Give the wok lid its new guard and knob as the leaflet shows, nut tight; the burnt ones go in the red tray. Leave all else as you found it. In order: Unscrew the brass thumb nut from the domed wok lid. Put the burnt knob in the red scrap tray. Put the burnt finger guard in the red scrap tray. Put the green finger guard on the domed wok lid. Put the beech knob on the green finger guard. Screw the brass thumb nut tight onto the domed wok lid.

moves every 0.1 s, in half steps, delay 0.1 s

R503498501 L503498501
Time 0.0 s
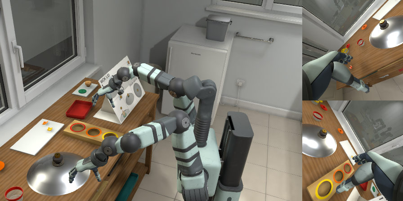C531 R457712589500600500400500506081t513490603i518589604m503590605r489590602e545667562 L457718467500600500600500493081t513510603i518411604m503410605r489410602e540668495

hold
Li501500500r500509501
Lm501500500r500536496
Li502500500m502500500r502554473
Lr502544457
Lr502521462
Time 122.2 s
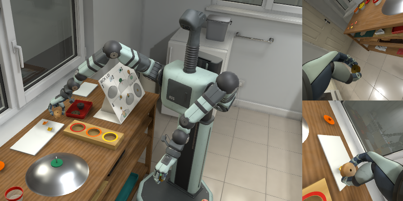C531 R390745610500600501401500489040t513511605i520563605m505563605r492536547e466648617 L528741496500600500565500576020t512478604i521445606m505445605r491464547e588640528

R519500390499472498500
R521498389497472499500
R525498391500474500500
R526498393500474500500
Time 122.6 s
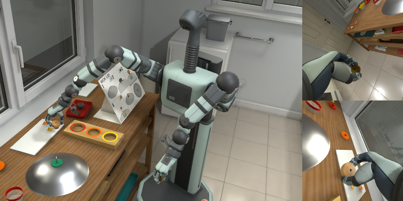C531 R394746586500600500405500469040t513511605i520563605m505563605r492536547e469651609 L528741496500600500565500576020t512478604i521445606m505445605r491464547e588639528

R528498392500474500500
R529498390498474501500
R532500394498474501500
R533498395498474501500
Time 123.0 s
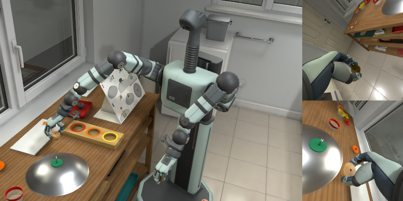C531 R401746560500600500414500449040t513511605i520563605m505563605r492536547e474656600 L529741496500600500565500576020t512478604i521445606m505445605r491464547e588639528

R535500396500474500500
R538498399500474500500
R531498421500478500500
R520498448498486501500
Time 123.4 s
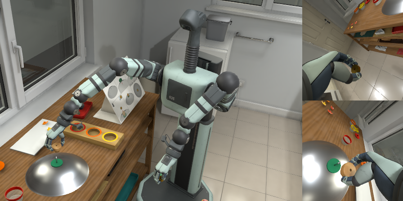C531 R408746539500600501424500435040t513511605i520563605m505563605r492536547e476662594 L529741496500600500565500576020t512478604i521445606m505445605r491464547e589639528

R510500476t500512498m500495499
hold
hold
hold
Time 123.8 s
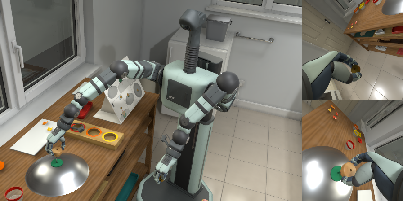C531 R409746536499600500426500433040t512511604i520563605m505563605r492536547e476664593 L529741496500600500565500576020t512478604i521445606m505445605r491464547e589639528

hold
hold
hold
R501498504
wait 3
R499498498
R495498496
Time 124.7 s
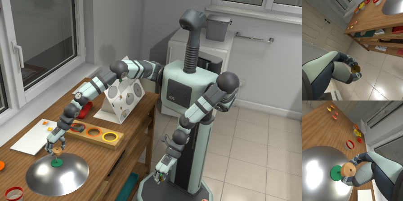C531 R409746536499600500426500433040t512511604i520563605m505563605r492536547e476664593 L529741496500600500565500576020t512478604i521445606m505445605r491464547e589639528

R493498497
R493498497
hold
hold
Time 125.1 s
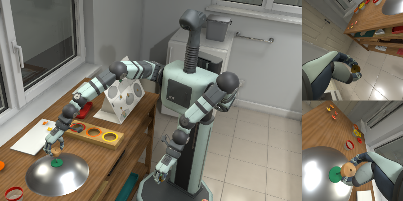C531 R407746535499600500426500433040t512511604i520563605m505563605r492536547e475666594 L529741496500600500565500576020t512478604i521445606m505445605r491464547e589639528

hold
R502500503
R502502503
R502506503
R503508501
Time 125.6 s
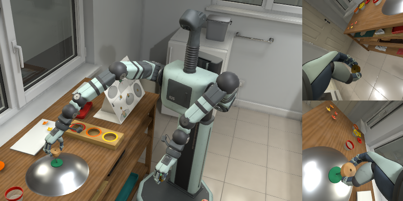C531 R407746535499600500426500433040t512511604i520563605m505563605r492536547e474666593 L529741496500600500565500576020t512478604i521445606m505445605r491464547e589639528

R503510501
R502510503
R502506503
R501502502
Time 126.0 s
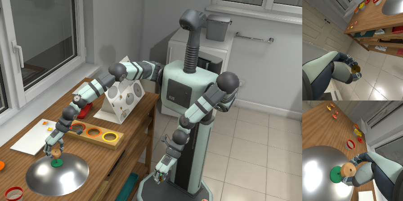C531 R407749535499600500426500433040t512511604i520563605m505563605r492536547e474667593 L529741496500600500565500576020t512478604i521445606m505445605r491464547e589639528

R501500502
hold
hold
R501504502
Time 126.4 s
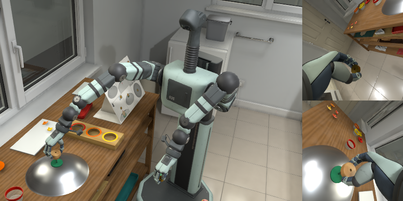C531 R407749535499600500426500433040t512511604i520563605m505563605r492536547e474668593 L529741496500600500565500576020t512478604i521445606m505445605r491464547e589639528

R501512502
R502522503
R502532503502500499500
R501534502
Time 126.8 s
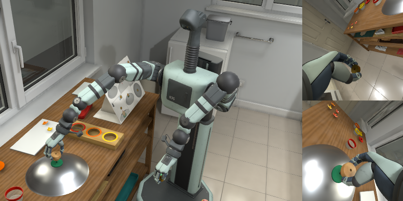C531 R407753535499600500426500433040t512511604i520563605m505563605r492536547e474669593 L529741496500600500565500576020t512478604i521445606m505445605r491464547e589639528

R502526503
R504514502
R504506502 Li499507498
hold
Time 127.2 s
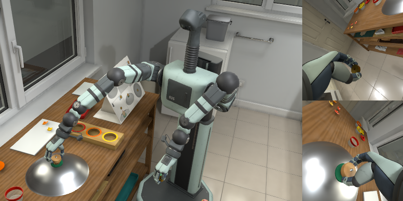C531 R407757535500600501426500433040t512511604i520563605m505563605r492536547e473674592 L529741496500600500565500576020t512478604i521446606m505445605r491464547e589639528

hold
hold
Rt501506500i500497500m500498500
Rt500501500i500501500m500500501
Rt500499500m500501500
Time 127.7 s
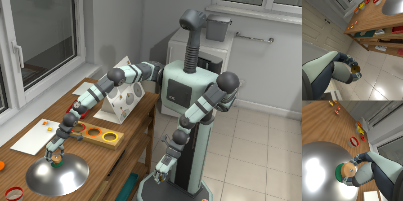C531 R407757535500600501426500433040t512511604i520563605m505563605r492536547e473674592 L529741496500600500565500576020t512478604i521446606m505445605r491464547e588639528

Ri500501500
Rt500499500i500501500m500501499
Rt500499500m500502500
Rt500495500i500505500m500505500
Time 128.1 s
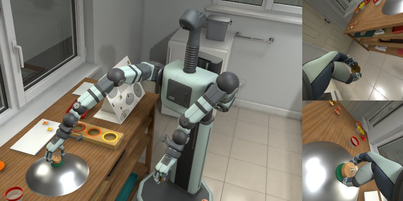C531 R407758535500600501426500433044t512509604i520565605m505565605r492536547e473674592 L529741496500600500565500576020t512478604i521446606m505445605r491464547e589639528

Ri500507500m500507500r500499504
Rt500497500
Rt501500500r500499504
Rr500499505
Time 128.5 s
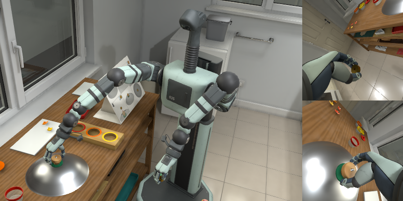C531 R407758535500600501426500433054t512505604i520571605m505571605r492535550e473674592 L529741496500600500565500576020t512478604i521446606m505445605r491464547e589639528

Ri500501500
Rr500499504
R502496503
R502492503
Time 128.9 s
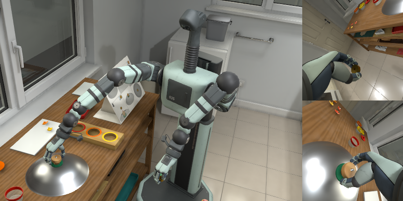C531 R407758535500600501426500433054t513506604i520572605m505572605r492534555e473674592 L529741496500600500565500576020t512478604i521446606m505445605r491464547e589639528

R501484502
R501468502
R501446502
R501438502
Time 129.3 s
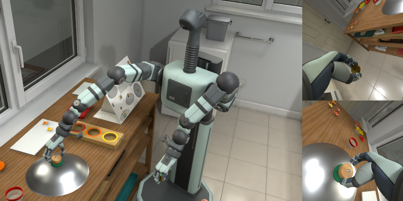C531 R407753535500600501426500433054t513506604i520572605m505572605r492533556e473671592 L529741496500600500565500576020t512478604i521446606m505445605r491464547e589639528

R502446503
R502462503
R501482502
hold
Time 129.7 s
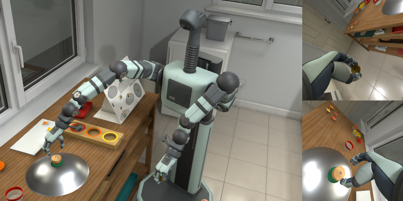C531 R407743535500600501426500433054t513506604i520572605m505572605r492533556e475665594 L529741496500600500565500576020t512478604i521446606m505445605r491464547e589639528

hold
hold
B501501498
B504505491
B509510482
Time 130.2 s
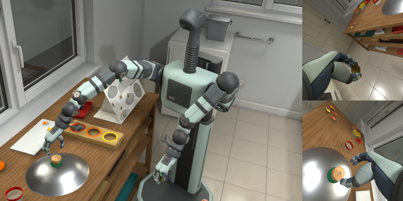C531 R407743535500600501426500433054t513506604i520572605m505572605r492533556e475664594 L528741496500600500565500576020t512478604i521446606m505445605r491464547e588639528

B514516471
B519521462
B524525453
B528529445
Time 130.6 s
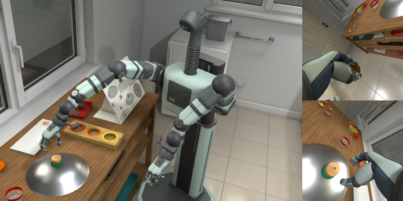C531 R400743541500600501420500440054t513506604i520572605m505572605r492533556e473665593 L517741491500600500572500569020t512478604i521446606m505445605r491464547e578640515

B532533438
B535536432
B538538426
Lt503490497 B540540422
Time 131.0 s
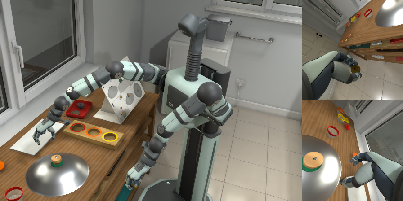C531 R389743555500600501410500457054t513506604i520572605m505572605r492533556e470665593 L494741483500600500584500554020t512478604i521446606m505445605r491464547e558640495

B542542419
B543542418
B543542417
B542542419
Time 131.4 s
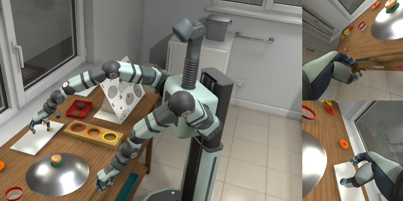C531 R380743573500600501403500476054t513506604i520572605m505572605r492533556e467665593 L468741481500600500593500536020t514478604i521446606m505445605r491464547e536640481

B541542419
B539540423
Lt500490497 B537537429
B535535433
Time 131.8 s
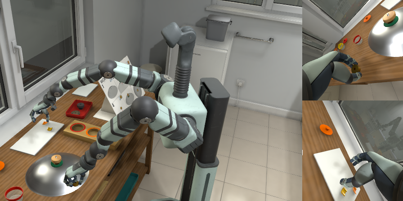C531 R374743595500600501400500500054t513506604i520572605m505572605r492533556e463664594 L438742484500600500599500513020t514478604i521446606m505445605r491464547e504639469

B531531440
B526527448
B521523457
B517518466
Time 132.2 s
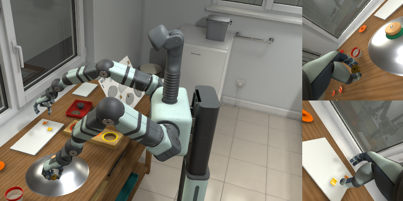C531 R372744612501600501402501518054t513506604i520572605m505572605r492533556e461664595 L415742492500600500600500495020t513478603i521446606m505445605r491464547e478639465

B512513475
B507508486
hold
hold
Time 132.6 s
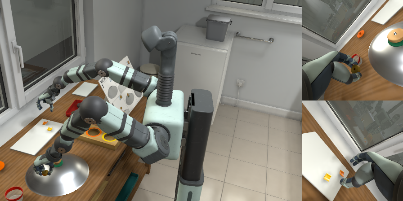C531 R373743620501600501403500525054t513506604i520572605m505572605r492533556e460664596 L407742497500600500599500487020t513478603i521446606m505445605r491464547e467639465

hold
hold
hold
hold
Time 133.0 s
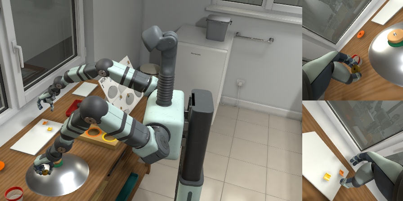C531 R373743620500600501403500525054t513506604i520572605m505572605r492533556e460664596 L407741497500600500599500487020t513478603i521446606m505445605r491464547e467639464

hold
hold
R514498488499494503500t500498500i500502500m500502500
R524498474501486504500t500495500i500505500m500506500
